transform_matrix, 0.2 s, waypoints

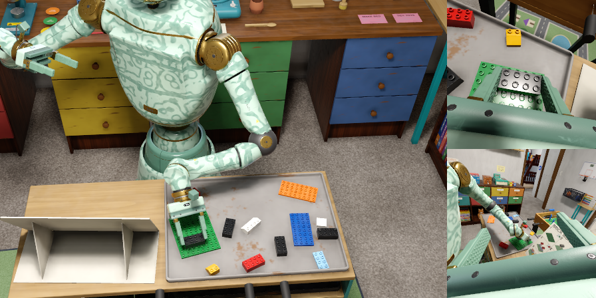R 416 -114 475, -7 99 -11, 91 11 39, 110. L 495 366 49, 52 56 -65, 72 -69 -1, 62. Base. Camera 1379 903 1490, -63 -31 -71, -47 88 2
right matrix: -0.403 0.912 -0.070 0.416 0.074 0.108 0.991 -0.114 0.912 0.395 -0.112 0.475; gripper: 0.110
left matrix: 0.454 0.724 0.520 0.495 0.463 -0.690 0.557 0.366 0.762 -0.012 -0.648 0.049; gripper: 0.062
base: 0.000 0.000 0.000

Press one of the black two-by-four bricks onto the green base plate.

right matrix: -0.403 0.913 -0.070 0.416 0.073 0.108 0.991 -0.114 0.912 0.394 -0.111 0.475
left matrix: 0.453 0.724 0.520 0.495 0.466 -0.689 0.555 0.365 0.760 -0.009 -0.649 0.046; gripper: 0.052
